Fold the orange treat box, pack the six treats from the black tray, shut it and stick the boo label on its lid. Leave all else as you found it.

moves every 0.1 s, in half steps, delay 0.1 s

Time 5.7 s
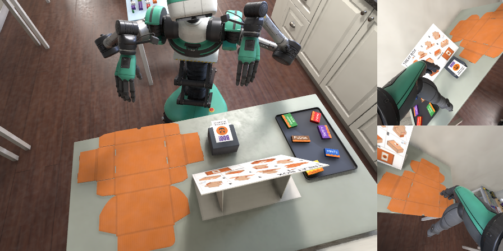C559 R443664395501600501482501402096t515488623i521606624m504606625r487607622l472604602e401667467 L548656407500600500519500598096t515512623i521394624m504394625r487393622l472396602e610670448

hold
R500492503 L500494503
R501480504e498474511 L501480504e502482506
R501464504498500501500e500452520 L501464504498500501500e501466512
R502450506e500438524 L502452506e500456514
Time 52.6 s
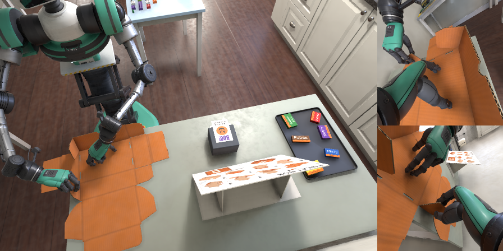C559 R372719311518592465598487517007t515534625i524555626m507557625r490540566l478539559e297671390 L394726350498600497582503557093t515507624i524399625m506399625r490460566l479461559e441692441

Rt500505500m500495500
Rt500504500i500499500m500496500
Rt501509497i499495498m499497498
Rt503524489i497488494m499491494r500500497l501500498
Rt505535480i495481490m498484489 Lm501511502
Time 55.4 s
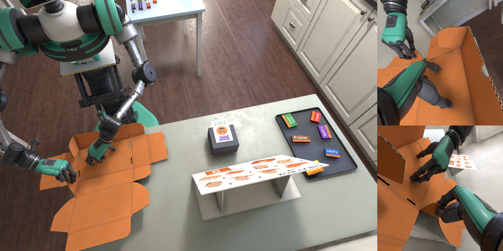C559 R370715318520589459597487518000t515539624i523550625m506552624r490543556l478542550e285673394 L394726350497600497582504557092t515507624i524399625m509400625r490460566l479461559e441692441

R502492503 Lm495508503
R500492507e493494500
R496494518502502499500e480494507 Lm494508503
R491496529502504499500e468498513 Lm494507502
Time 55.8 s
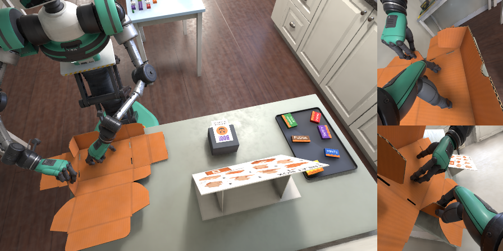C559 R370715319520589459597487518000t515539624i523550625m506552624r490543556l478542550e285672394 L394726350497600497582504556092t515506624i524399625m508400625r490460566l479461559e441692441

R490498537e466500514
R490500537504500502500e470498514
R493500535506498501500i494479489e478498511
R493504532507498503500e483498510 Lm496504502
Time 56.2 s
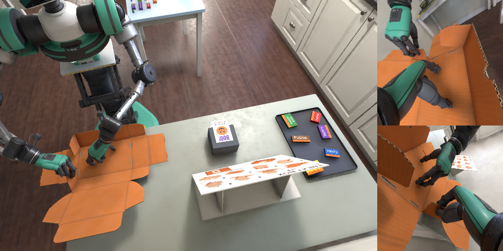C559 R367716326519589459598487516000t514540624i523551626m506552624r490543556l478542550e277672398 L394726350498600498583503556091t516507624i524399625m506402625r490460566l479461559e441692441

Re491500504
R500504510m499485492 Lm497502502
Lm497501502
Lm497500502
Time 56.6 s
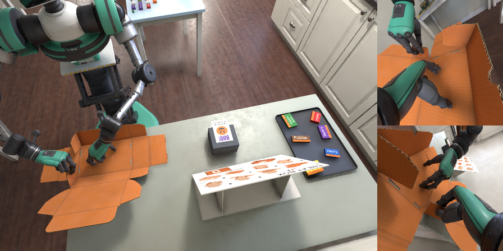C559 R367716329518590460598487517000t514539624i524551626m506552624r490543556l478542550e276672398 L394726350497600498582503557091t515507624i524399625m506403625r490460566l479461559e441692441

L507526500507498493500m497499502
L507530500509498489500m497498502
L506536498511496485500
L507540500514496482500t499499500m497497502
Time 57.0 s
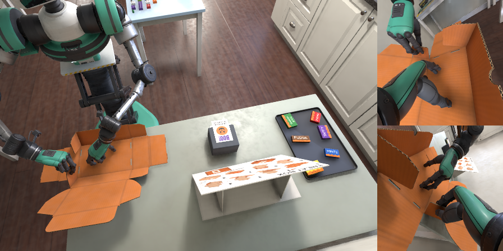C559 R367716329518590460598487517000t514539624i524551626m505551624r490543556l478542550e276672398 L394726350500600499582501557088t515504625i524399625m506403625r490460566l479461559e441692440

L508544501516498481500t500503500m496495502
Rt508536480i493478488 L510546500516498484500m496494502
L511546502t501503500m496492503
Lm496491503
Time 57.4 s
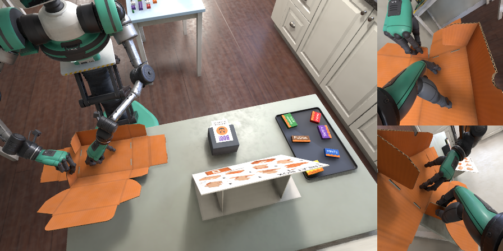C559 R367716329518590460598487517000t514539624i524551626m505551624r490543556l478542550e276672398 L393726350503600501583497556091t515507625i524399625m506404624r490460566l479461559e440691438

Lm496490504
R501504504503502500500 Lm496489504
R500498497500500500500 L501504494500500500500t500499500i500502501
hold
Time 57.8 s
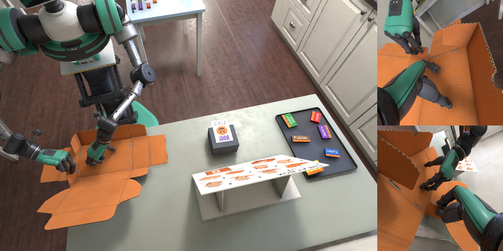C559 R367716329518590459598487516000t514539624i524551626m505552624r490543556l478542550e275672399 L394726350502600500583498556091t515507625i524399625m506404625r490460566l479461559e440691438

L499508496i500501500
Lm500501500
Lm500502499
Lm501504499
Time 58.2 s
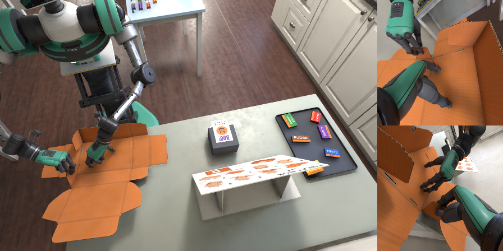C559 R367716329518590460598487516000t515539624i524551626m505551625r490543556l478542550e275672399 L393726349501600499583499556094t515506625i524400625m503394627r490460566l479461559e440691439

Ri493477487 Lt500502500i500499500m501504499
L501512502505500497500m502505500
R500498500 L501518502505500494500t500501500i500499500m502505500
L502526503506500491500m503506500
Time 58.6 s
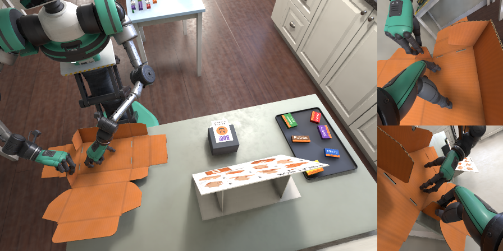C559 R367716329518590460598487516000t515539624i524551625m505551625r490543556l478542550e275672398 L393726349502600500583499556096t515508624i524399625m504394624r490460566l479461559e440691438

L503534505507500490500m503507501
L503536505
Lm502508502
L505536507510500490500m502509503
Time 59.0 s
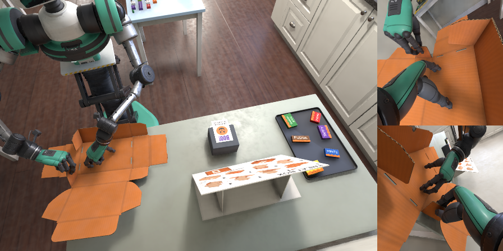C559 R367716329518590460598487516000t515539624i524551625m505551625r490543556l478542550e276672398 L393726348502600499582499557096t515508624i524399625m506395623r490460566l479461559e440691438

hold
Lm502510503
L503524505510500490500m502511504
L503508505509500491500i498499500
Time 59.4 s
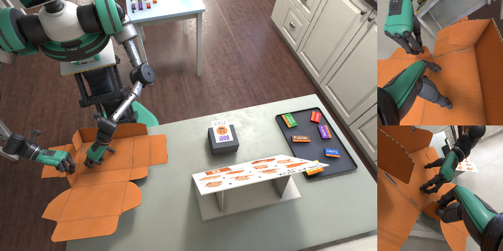C559 R367716329518590460598487516000t515539624i524551625m505551625r490543556l478542550e276672398 L393726348502600499582499557095t515508624i524399626m506395624r490460566l479461559e440691438

L502492503505500494500m502512504
L501478502504500495500i499500500m502511502
R503498493500498500500 L500476500i501501500
R507500483500496500500 L500484500502500499500m499497499
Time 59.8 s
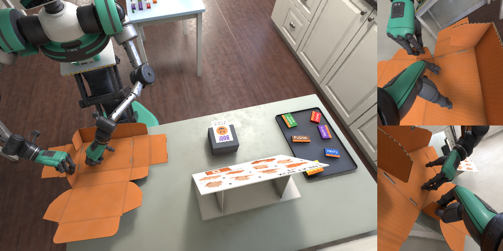C559 R367715328519590460598487517000t515539624i524550625m505551625r490543556l478542550e276672398 L393723348504600500582497557090t515508624i523399626m508407627r490460566l479461559e440690437

R510502476498496501500 Lm498493498
R511506475498496501500 Lm498493498
R510508473498496501500 Lm499495499
R511504475498494501500 L498500501
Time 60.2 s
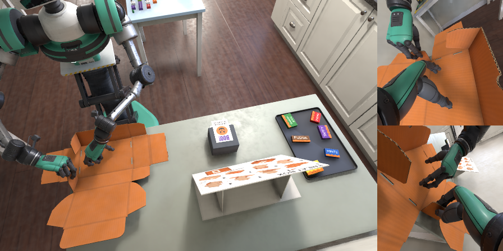C559 R370716322520590461597487520000t515539624i524550625m505551625r490543556l478542550e282673395 L393722348504600501582496557093t515507624i524399626m506400625r490460566l479461559e440689437

R508502484
hold
R499502498
hold
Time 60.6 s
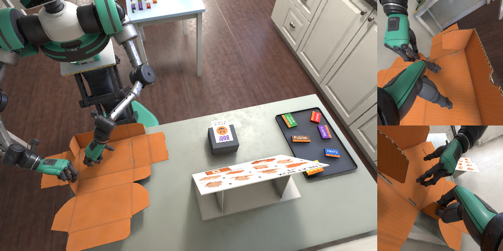C559 R371716320520590461597488522000t515539624i524550625m505552625r490543556l478542550e285672394 L393722348504600501582496557094t515508624i524399626m506399626r490460566l479461559e440689437

hold
L506506518503504498500
L512514533508508494500
L510524525
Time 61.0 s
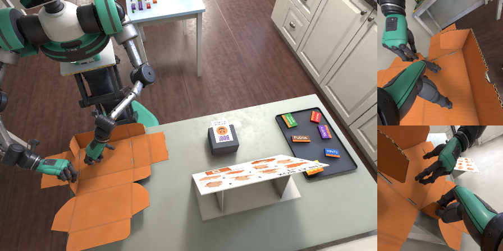C559 R371716320520590461597488522000t515539624i524550625m505552625r490543556l478542550e285672394 L394723351505600503583494555094t515508624i524399626m506399626r490460566l479461559e441690437

L503528508
L501530502
Rt507535480i493476487m499484490 L501540502
L504540502
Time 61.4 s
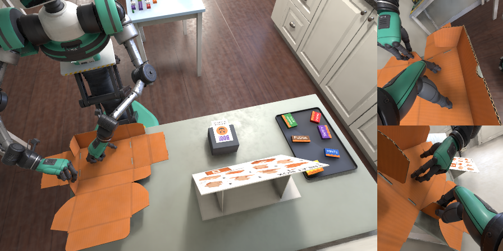C559 R370716320520590461597488522000t515539624i524550625m505552625r490543556l478542550e285672394 L394726353504600501584496554093t515508624i524399626m506400624r490460566l479461559e442691440

Li500499500m500497502
Rm498486490 L504536502509500491500
Lm500497503
R499502496 Lm500496503
R498502501499504498500
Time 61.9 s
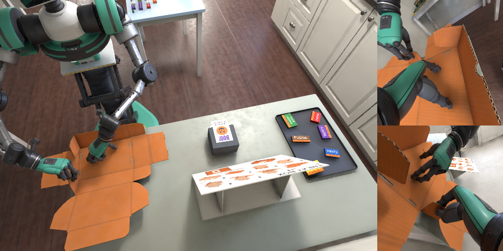C559 R371716321520590461597488522000t515539624i523550625m507551625r490543556l478542550e285673394 L394726352502600499584498554092t515508624i524399626m507401624r490460566l479461559e442692441

R497500507499506498500 Lm500495503
R494500509499508498500 Li499498499m499494503
R495500511499508498500
R497500512499506498500 Lm499493503
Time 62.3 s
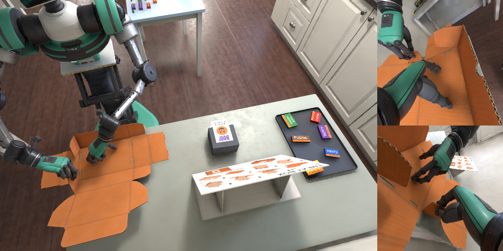C559 R370716323519589459598487517000t514539624i523550625m507552624r490543556l478542550e281673396 L394726352502600499584498554092t515508624i524399626m507401624r490460566l479461559e442692441

R498500514499504498500 L503536505m499492504
R497500512
R495502513t509536480i494477487 Li500501500m498490503
R495502513
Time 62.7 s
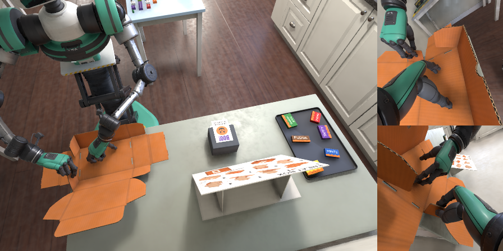C559 R369716325518589457598487514000t514539624i523549625m507552624r490543556l478542550e279673397 L394726352502600499584499554093t515508624i523398625m507402626r490460566l479461559e442692441

R495504513503500500500 Lm498489501
R495504513 Lm498489501
R494506516506500501500 Lm498488501
R494508516
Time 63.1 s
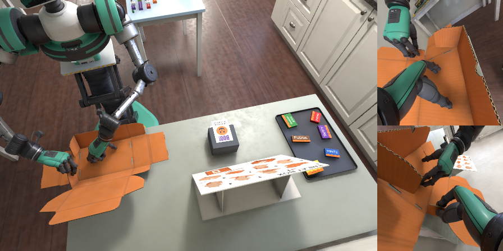C559 R368716328518588457598487514000t513539624i523549625m507552624r490543556l478542550e276674399 L394726352502600499584499554093t515508624i523399625m507401626r490460566l479461559e442692441

R495508513506498501500 Lm498488501
R496506508 Lm498487500
hold
Rt511536480m498485493 Lm497486500
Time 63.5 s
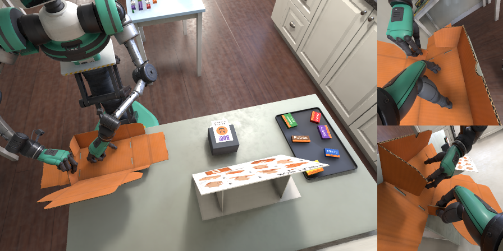C559 R367717330518589459598487515000t513539623i523549625m507552623r490543556l478542550e275674400 L395726353502600499584499554093t515508624i523399625m507400626r490460566l479461559e442692441

hold
R498504504
R499508508504500502500 L501536502m497486500
R497514512507500503500 L501534502
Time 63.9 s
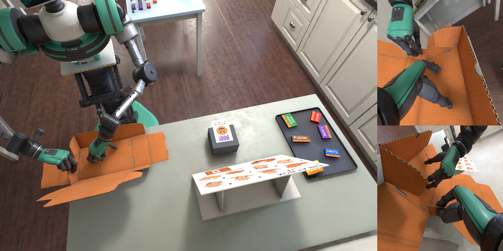C559 R367718331518589459598487515000t513539623i523549625m507552624r490543556l478542550e275674400 L395726353502600499584499554093t515508624i523399625m506400625r490460566l479461559e442692441

R496518515510498503500
R494522516512498503500t512536480m498485492 Lm497486500
R496524515512498503500 Lm497485499
R495526513512498503500
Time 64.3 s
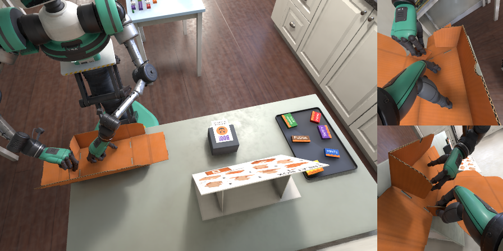C559 R366720334517592464598488515000t513539623i523549625m505552624r490543556l478542550e274674400 L395726353502600499584498554094t515508624i523399625m506399625r490460566l479461559e442692441

R497528512512500503500t513536480m499484491
R497528510512500503500
R496522505
Lm498486500
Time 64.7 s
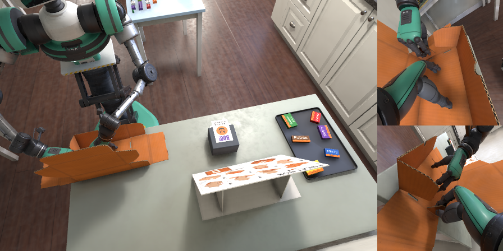C559 R366723336516594468598488514000t513539623i523549625m507552624r490543556l478542550e275675401 L395726353503600499584498554094t515508624i523399625m506399625r490460566l479461559e442692441

R499512498506500501500
hold
hold
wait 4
R499498491497500500500e494492499
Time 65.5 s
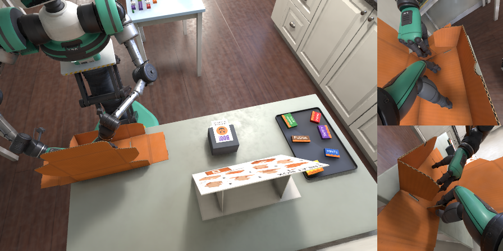C559 R366723336515594469598488514000t514539623i523549625m507552624r490543556l478542550e275675400 L395726353503600499584498554094t515508624i523399625m506399625r490460566l479461559e442692441

R500484486490500497500 Lm498485499
R502480479489502495500
R503480473490502497500
R504480468490502497500
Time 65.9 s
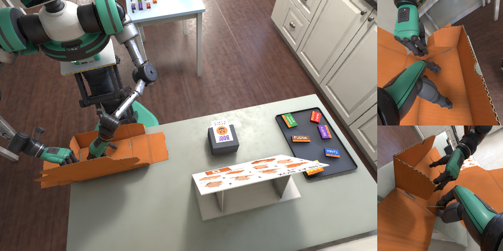C559 R366720334517591463598487514000t514539624i523549625m507552625r490543556l478542550e274673400 L395726353503600499584498554094t515508624i523399625m506399625r490460566l479461559e442692441

R503484466493502497500t510528487i496482491m498487493
R501492477496500498500t503510497i499494498m499496498
R499498488497500500500t499500500i500501500m500501500 Lm499489500
Rt498499500i500501500 Lm499492501
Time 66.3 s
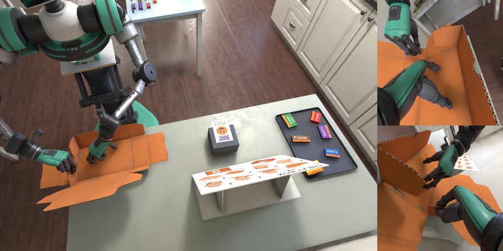C559 R367716329518589459598487514000t516538624i523550626m507553626r490543556l478542550e275673399 L395726353503600499584498554096t515508624i523399625m506393624r490460566l479461559e442692441

Rt499499499i500503500m500502499 Lm499493501
Rt500499499m500502499 Lm499494502
Rt501496500i500507500m500506500r500499501l500499501 Lm499495502
Rt501490500i500515500m500511500r500499502l501497503 Lm499496502
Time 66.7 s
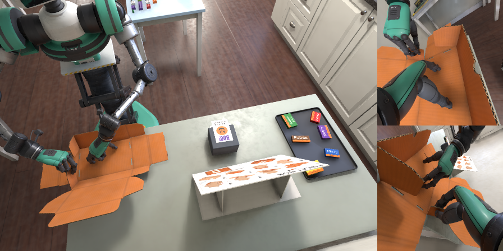C559 R367716329518589458598487514003t514536624i523553626m507555625r490543556l478542550e275673399 L395726353502600499584498554096t515507624i523399625m506394625r490460566l479461559e442692441

Rt500490500m500511500r500498506l500499504 Lm499496501
Rt500494500r500499504l500499503 Lm499497501
Ri501503500r501497504l501499506 Lm499498501
Rr500499505l501499504
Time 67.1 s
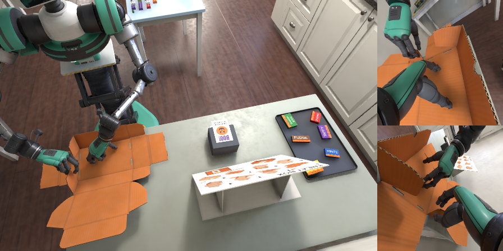C559 R367716329518589458598487514026t515526624i523567626m507567625r490541561l478540555e275673399 L395726353502600499584498554096t515507624i523399625m506394625r490460566l479461559e442692441

Rl501500504 Lm499499502
Lm499500502
R499498496503502500500t500497501i500503500m499503501 Lm499501502
R497466502518506504500t500491501i500509500m499509501r500500501
